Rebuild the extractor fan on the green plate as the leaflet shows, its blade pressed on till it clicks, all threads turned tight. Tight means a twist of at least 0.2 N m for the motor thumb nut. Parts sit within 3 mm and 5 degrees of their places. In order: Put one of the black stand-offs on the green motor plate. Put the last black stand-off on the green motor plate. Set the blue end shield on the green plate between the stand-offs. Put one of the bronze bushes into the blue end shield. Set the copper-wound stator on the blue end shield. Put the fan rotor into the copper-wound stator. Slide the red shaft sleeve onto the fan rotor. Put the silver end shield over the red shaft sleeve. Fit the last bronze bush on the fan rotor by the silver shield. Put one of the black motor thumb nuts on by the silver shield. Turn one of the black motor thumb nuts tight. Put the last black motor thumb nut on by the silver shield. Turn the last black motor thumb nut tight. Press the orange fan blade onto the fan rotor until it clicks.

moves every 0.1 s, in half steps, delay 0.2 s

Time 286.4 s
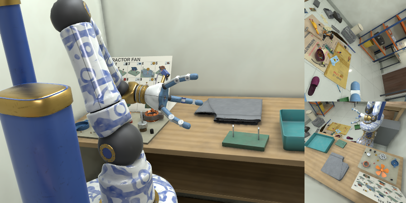C519 R520583482592512462469463413142t500418647i571541647m429541647e447511458

hold
B502503500
B509509500
B518518500
B526527500
B532535500
B537540500
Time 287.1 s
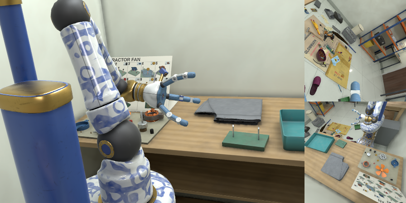C519 R518583489592512462469463413142t500418647i571541647m429541647e445511463

B541544500
B543545500
B542544500
B540542500
B536538500
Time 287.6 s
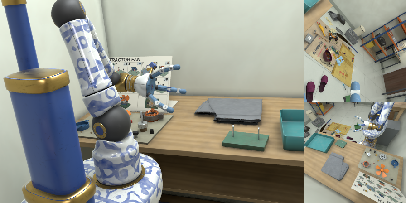C519 R509583520592512462469463413142t500418647i571541647m429541647e437511493

B530532501
B524526501
B516517500
B507508499
hold
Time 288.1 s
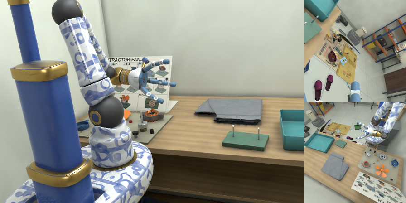C519 R502583544592512462469462413142t500418647i571541647m429541647e430511519

hold
hold
hold
hold
R500496510498500510500t500502500i499499500m501499500
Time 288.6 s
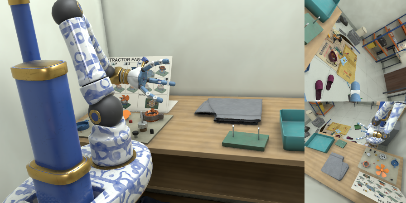C519 R502583545592512462469463413142t500418647i571541647m429541647e429511521

R499492521494498521500t500507500i494497500m506497500
R499488527491496528500t500511500i490494500m510494500
R497488531491496533500t500511503i485492504m515492504
R498488532491494533500t500499500i501500500m499500500
R499486534491494533500t500499499i500500499m500500499
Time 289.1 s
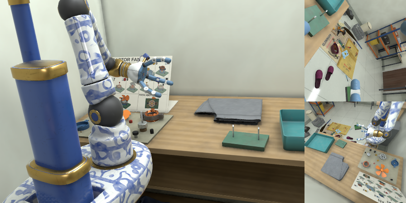C519 R501582550589526463478453414129t500427647i563536647m437536647e436508517

R499486534491492533500
R498488532491490533500t500503499
R498488532492490532500t500513502i485492502m515492502
R498488532494490533500t500530501i464479499m536479499
R499488534494488533500t500499499i502501499m498501499
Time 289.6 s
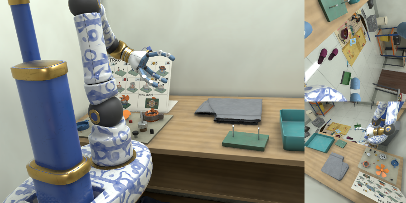C519 R500579560579551466502442418124t500429647i560535647m440535647e446506511

R501486533494486533500t500489498
R500488531495486532500
R500488531497486531500
R498488532497484531500
R498488532497484531500
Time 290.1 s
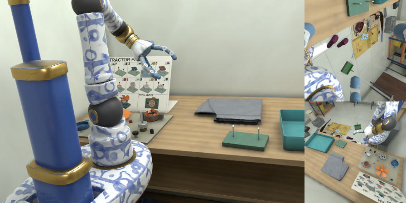C519 R499576569563572471530443424120t500431647i558534647m442534647e448506510

R500488531498484532500
R500490531500482531500
R500490528501484527500
R500492526500486523500
R500494523501486520500e519502513
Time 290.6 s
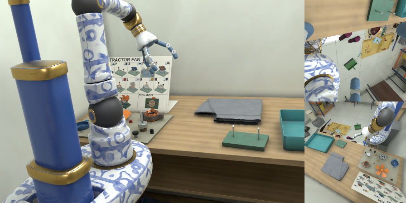C519 R498574579543588478558455432123t500430647i560535647m440535647e447507515

R500492518501488517500e540500501
R500490516503490516500e544500497
R498492517503490516500e543500499
R498494517503490516500e542502502
R500496518503490516500e545504502
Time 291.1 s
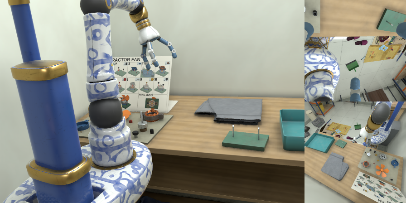C519 R497572585529594483573467440123t500430647i560535647m440535647e453507518

R501494520504488517500e548506502
R500494523505486519500e549508504
R499494524505484522500e556512506
R498492530506482526500e566516508
R499492534508480529500e570522510
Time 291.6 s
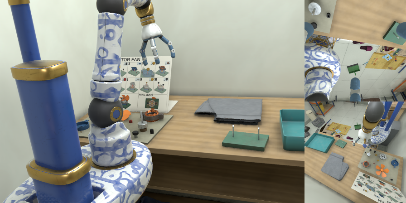C519 R496570591514598488584482448123t500430647i560535647m440535647e466509519

R499492534511478530500e568526511
R499490534511478530500e567530513
R498490532511480527500e565534517
R498492535514480527500e565540517
R498492535514478527500e565546520
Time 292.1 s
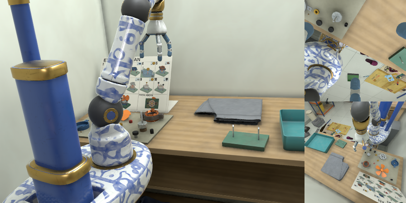C519 R495567600489599497594510466123t500430647i560535647m440535647e484515522

R499494534514480527500e565550522
R498494535516480526500e560554523
R497492534517480525500e551556525
R497492534517480525500e545558527
R498492532520482525500e542558530
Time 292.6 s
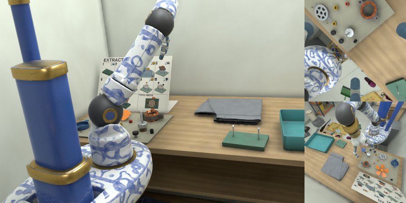C519 R494565610464593506592537489123t500430647i560535647m440535647e502528528

R499492534520482525500e532558530
R498492532522482524500e521550532
R495492535522484524500
R497492534523484522500
R497492534523484522500e506542533
